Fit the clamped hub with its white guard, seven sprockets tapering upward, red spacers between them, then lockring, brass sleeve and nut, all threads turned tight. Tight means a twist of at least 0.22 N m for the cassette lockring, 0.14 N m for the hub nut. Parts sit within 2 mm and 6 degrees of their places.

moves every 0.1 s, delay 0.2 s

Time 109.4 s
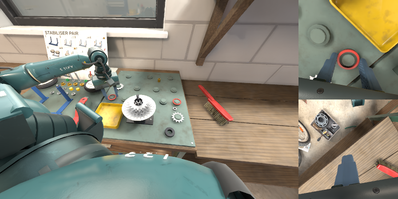C545 R603555267499600500415499553000e625515196 L451597351500600500409500460043e390547307 E533545

L500493500
L504486497
L508480493
L515472488
L520466483
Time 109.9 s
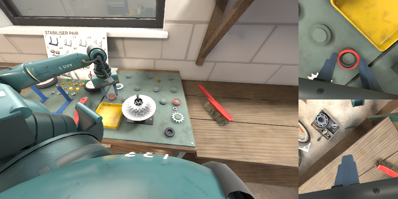C545 R603555266499600500415499553000e625515196 L451594351500600500409500460043e390547307 E533545

L525463480
L528464477
L529466476
L530467475e518471518
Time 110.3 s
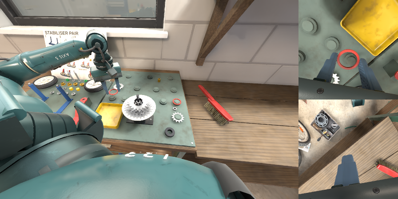C545 R603555266499600500415499553000e625515196 L459581344500600501409500460043e393542312 E533545

L532469474
L533470473
L535474471
L535477471
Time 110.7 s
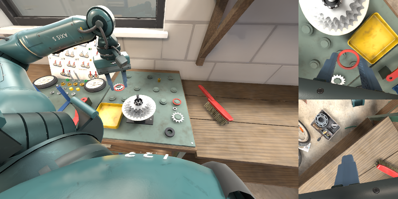C545 R603555267499600500415499553000e625515196 L472566334499600501409500460043e401530320 E533545

L532485474
L527494478e524475507
L519504485
L511509492
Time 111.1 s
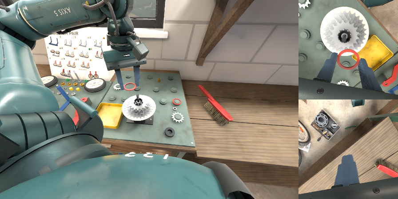C545 R603555267499600500415499553000e625515196 L487557321499600500409499459043e415514327 E533545

L504507497
L501503499
hold
hold
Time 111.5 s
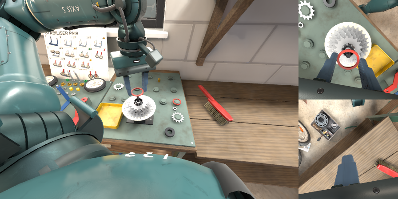C545 R603555266499600500415499553000e625515196 L491559318499600500409500459043e417512328 E533545

L500506500
L500513500
L500517500
L500518501
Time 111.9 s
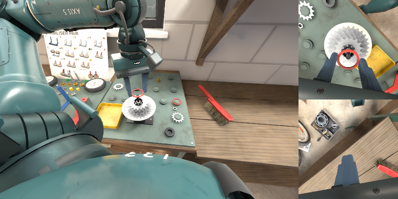C545 R603555267499600500415499553000e625515196 L492561318500600500409500460043e417513328 E533545

L500515500
L500511500
L500506500
hold
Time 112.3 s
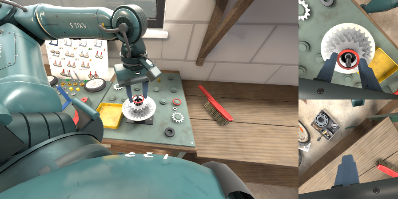C545 R603555266499600500415499553000e625515196 L492568318500600500409500460043e417515329 E533545

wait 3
L500501500
hold
L500502500
L500503500
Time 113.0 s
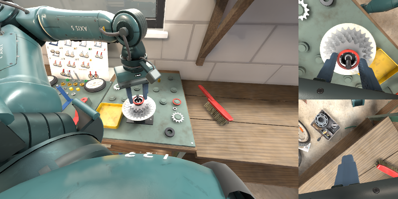C545 R603555266499600500415499553000e625515196 L492569318500600500409500459043e417516330 E533545

L500505500
L500506500
L500506500
hold
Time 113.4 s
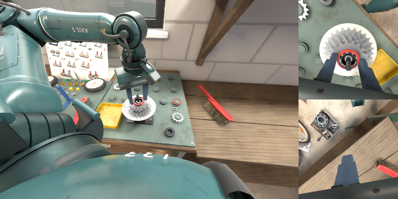C545 R603555266499600500415499553000e625515196 L492570318500600500409500460043e417517330 E533545

L500501500
hold
hold
L500500500500500500510
L500500501500500500508
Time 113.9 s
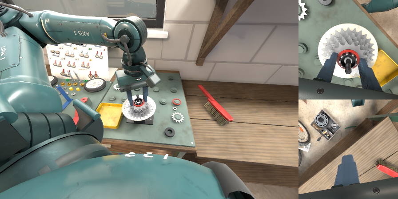C545 R603555266499600500415499553000e625515196 L491572318500600500409500459043e417517330 E533545

L500498501
L500495500500500500523
L500487499e500492497
L500478500
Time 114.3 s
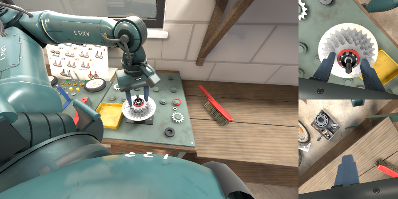C545 R603555266499600500415499553000e625515196 L491572318500600500409500459051e417517330 E533545

L499474502
L497475504
L491483513
L485492523
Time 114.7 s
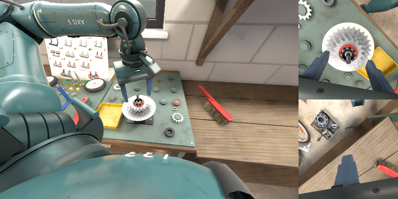C545 R603555267499600500415499553000e625515196 L491564318500600500409500459074e417514329 E533545

L479502533
L475510539
L473516542
L473519542e481520490
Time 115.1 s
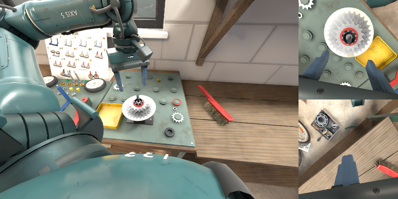C545 R603555266499600500415499553000e625515196 L486560327500600500409500460074e412519327 E533545

L473522542
L474523541
L474526540
L475527539
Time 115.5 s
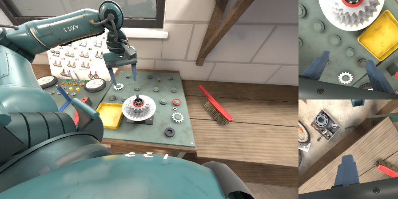C545 R603555266499600500415499553000e625515196 L474567344500600500409500460074e404528323 E533545

L476528538
L477530537
L479530535
L481529530
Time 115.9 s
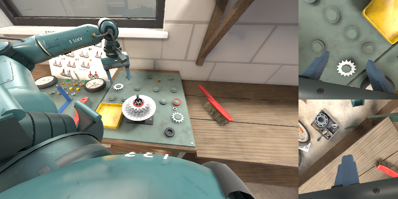C545 R603555266499600500415499553000e625515196 L464578361500600499409500460074e401534321 E533545

L487524521
L492517513
L497508506
L499503502
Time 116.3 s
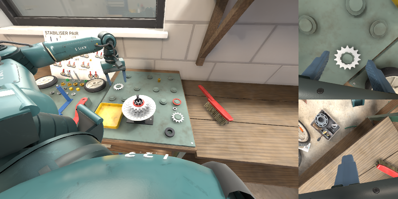C545 R603555266499600500415499553000e625515196 L456590373500600500409500459074e401536321 E533545

hold
hold
L500505501
L499510503
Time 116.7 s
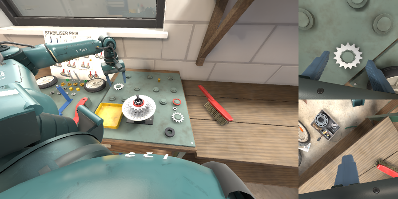C545 R603555266499600500415499553000e625515196 L455592375500600500409500460074e401536321 E533545

L498513503
L499512502
L500509500
L500504500
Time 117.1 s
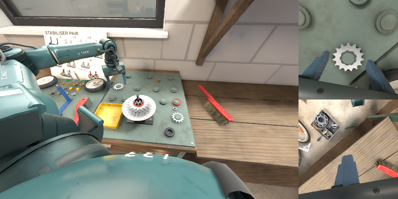C545 R603555266499600500415499553000e625515196 L454596375500600500409500460074e401537322 E533545

hold
hold
L500500500500500500478
hold
hold
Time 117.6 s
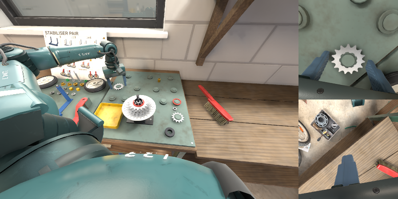C545 R603555266499600500415499553000e625515196 L454598375500600500409500460074e401537322 E533545

hold
hold
L500497500
L501493500
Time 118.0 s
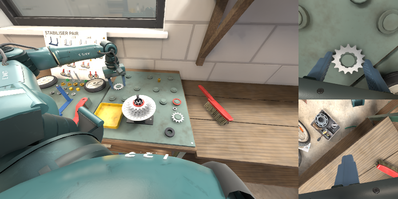C545 R603555266499600500415499553000e625515196 L454598375500600500409500460063e401537322 E533545

L503487496
L506482490
L511475482
L516469475e499492497
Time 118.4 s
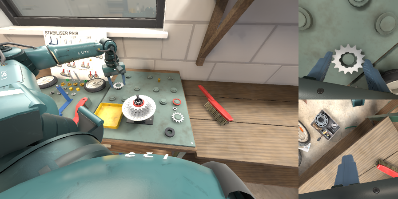C545 R603555266499600500415499553000e625515196 L455594374500600500409500460063e401537322 E533545

L520467469
L522467466
L523469464
L524470464
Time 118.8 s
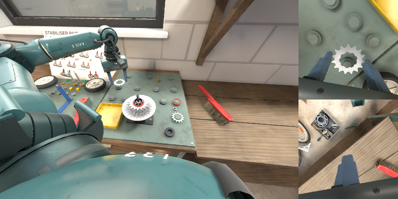C545 R603555266499600500415499553000e625515196 L462581363500600501409500460063e400534321 E533545

L525471463
L525473462
L525475460
L526477459
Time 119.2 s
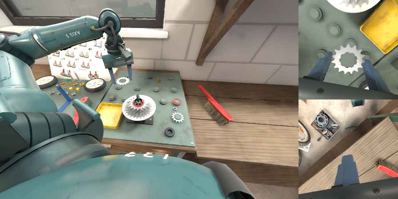C545 R603555266499600500415499553000e625515196 L472568348500600501409500460063e402530322 E533545

L527480459e518474507
L528483459e520472507
L526489461e521474506
L522495466
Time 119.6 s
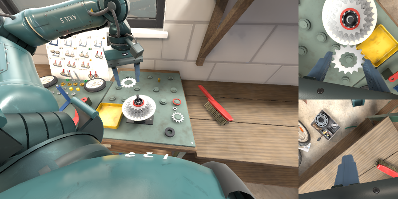C545 R603555267499600500415499553000e625515196 L484559329499600501409500459063e411518326 E533545

L516503476
L510509487
L504508494
hold
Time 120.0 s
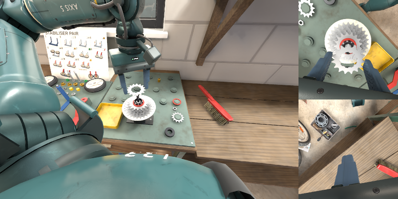C545 R603555267499600500415499553000e625515196 L491559318499600500409500459063e417513328 E533545

L501500500
hold
hold
hold
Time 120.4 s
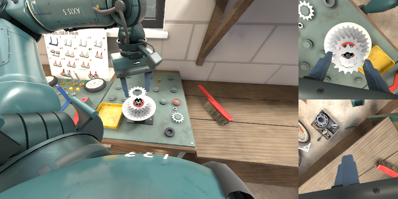C545 R603555267499600500415499553000e625515196 L492560318500600500409500459063e417513328 E533545

L500506500
L500513500
L500517500
L500518500
L500515500
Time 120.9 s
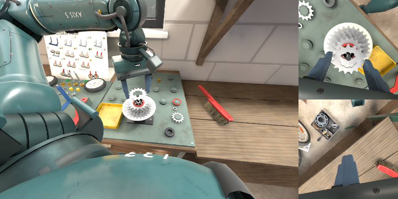C545 R603555266499600500415499553000e625515196 L492562318500600500409500460063e417514329 E533545

L499511500
L500505500
L500502500
hold
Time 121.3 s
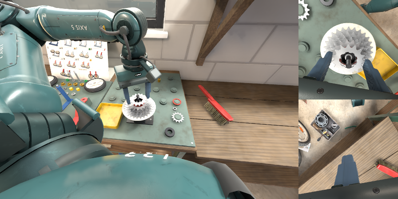C545 R603555266499600500415499553000e625515196 L492569318500600500409500460063e417516330 E533545

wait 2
L500501500
L500502500
L500503500
L500503500
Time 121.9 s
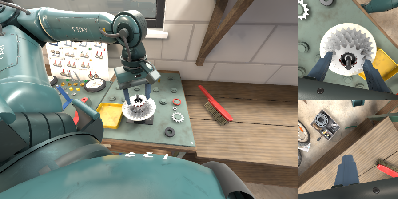C545 R603555266499600500415499553000e625515196 L492569318500600500409500460063e417516330 E533545

L500505500
L500505500
hold
hold
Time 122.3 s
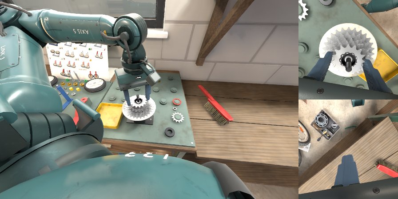C545 R603555266499600500415499553000e625515196 L492571318500600500409500460063e417517330 E533545

L500500500500500500510
L500500500500500500508
L500499500
L500496500e500495498
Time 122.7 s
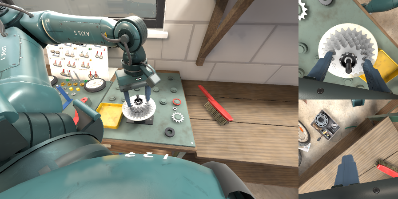C545 R603555266499600500415499553000e625515196 L492572318500600500409500460063e417517330 E533545

L500486500
L501477500500500500483
L502473501
L505474503
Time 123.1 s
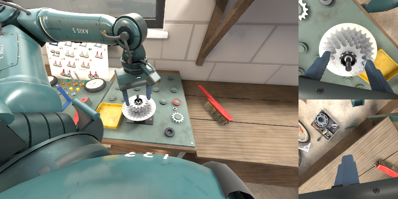C545 R603555267499600500415499553000e625515196 L492569318500600500409500459071e417516329 E533545

L515481509
L527489514e525484506
L538499520e535484509
L543506523e540489512
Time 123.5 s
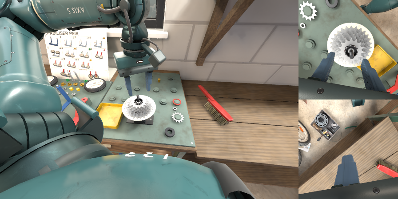C545 R603555267499600500415499553000e625515196 L495559320500600500409500459054e420512330 E533545

L544514524e542495513
L544520524e542500512
L542525523e541505511
L540529522e539509510
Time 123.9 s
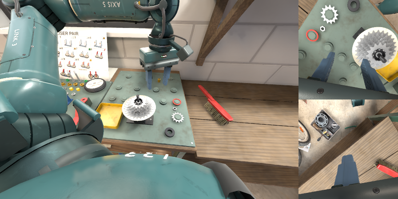C545 R603555267499600500415499553000e625515196 L511561329499600499409499459054e437507334 E533545

L537534520e536512509
L533538518
L527541515501500499500
L520541512
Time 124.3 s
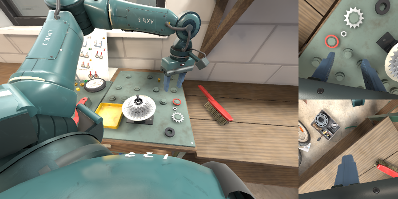C545 R603555266499600500415499553000e625515196 L528572338499600499409499459054e454510339 E533545

L512534507
L506524503
L502513502
hold
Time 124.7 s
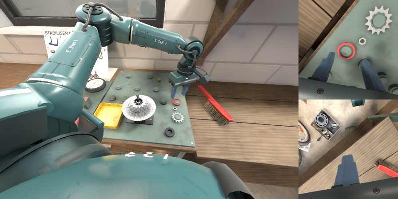C545 R603555266499600500415499553000e625515196 L537588343499600500409499459054e464517341 E533545

hold
hold
L500505500
L500510500
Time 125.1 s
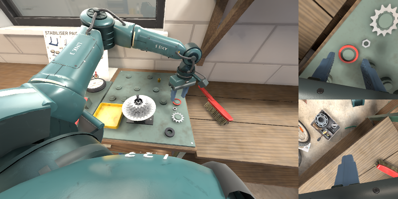C545 R603555266499600500415499553000e625515196 L538592343500600500409500459054e465519342 E533545

L500513500
L501512499
L500508500
L500504500
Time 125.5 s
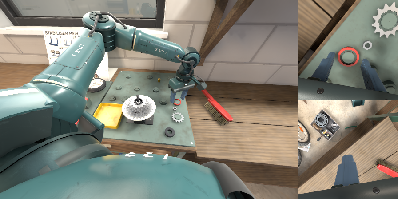C545 R603555266499600500415499553000e625515196 L538596343500600500409500459054e465521342 E533545

hold
L500501500
L500500500500500500478
hold
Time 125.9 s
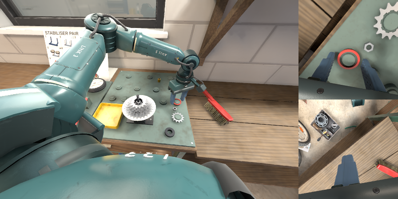C545 R603555266499600500415499553000e625515196 L538597343500600500409500459054e465522342 E533545

L500500500
hold
L500500500
L500497500e499496499
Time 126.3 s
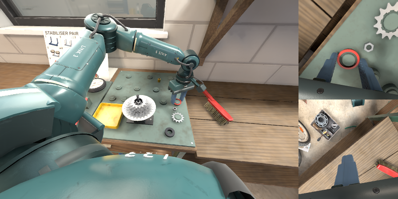C545 R603555266499600500415499553000e625515196 L538597343500600500409500459043e465522342 E533545

L499492500e499493498
L496486498
L491480495
L483472491
L476466487
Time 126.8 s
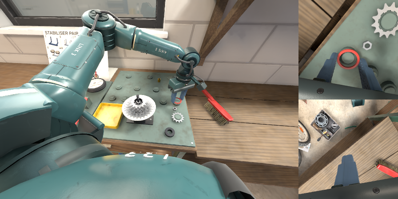C545 R603555266499600500415499553000e625515196 L537594343500600500409500460043e464519342 E533545

L471463484
L469463483
L467465482e465484490
L465466481
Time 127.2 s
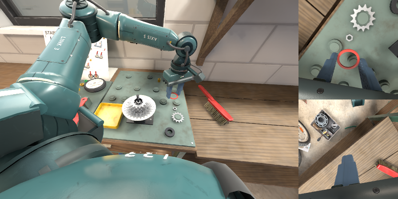C545 R603555267499600500415499553000e625515196 L528581338500600501409501459043e454513340 E533545

L463469480
L462471479
L461474478
L461477478e463501486
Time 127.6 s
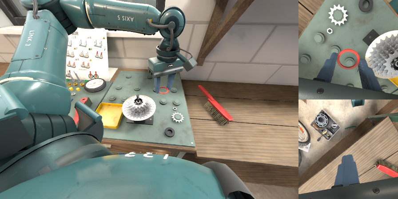C545 R603555267499600500415499553000e625515196 L514567330500600501409501459043e438508336 E533545

L464485480e466503486
L469493483
L479503489
L488509494
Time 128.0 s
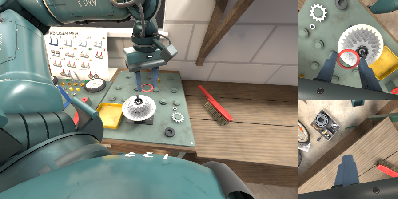C545 R603555267499600500415499553000e625515196 L498557321501600501409501460043e423509330 E533545

L495508498
hold
hold
hold
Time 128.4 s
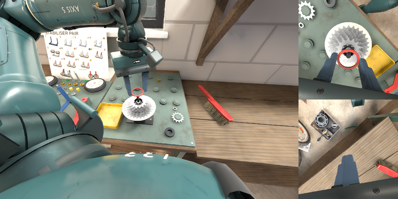C545 R603555266499600500415499553000e625515196 L492559318500600500409500459043e417512328 E533545

L500506500
L500513500
L500517500
L500517500
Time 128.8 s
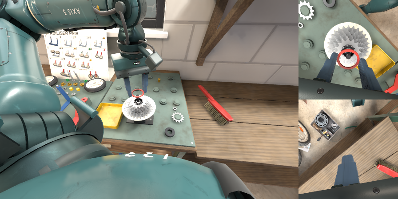C545 R603555267499600500415499553000e625515196 L491561318500600500409500459043e417513328 E533545

L500515500
L500511500
hold
L500502500
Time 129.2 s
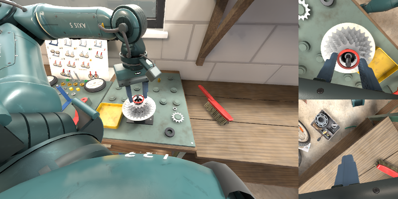C545 R603555266499600500415499553000e625515196 L491568318500600500409500459043e417515329 E533545

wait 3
L500501500
L500502500
L500502500
L500502500
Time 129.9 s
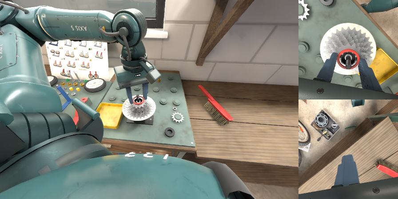C545 R603555266499600500415499553000e625515196 L492569318500600500409500459043e417516330 E533545

L500503500
L500504500
L500503500
hold
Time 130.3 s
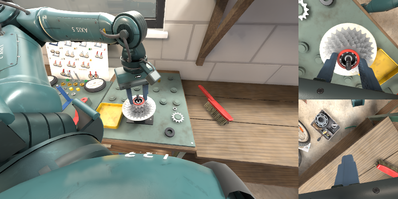C545 R603555266499600500415499553000e625515196 L492570318500600500409500459043e417516330 E533545

hold
L500500500500500500510
L500500500500500500508
L500498500
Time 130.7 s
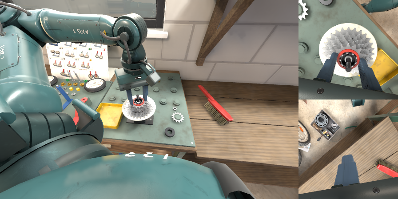C545 R603555266499600500415499553000e625515196 L492571318500600500409500459043e417517330 E533545

L500495500500500500513
L500486500e499493497
L500478500e500489495
L503474500
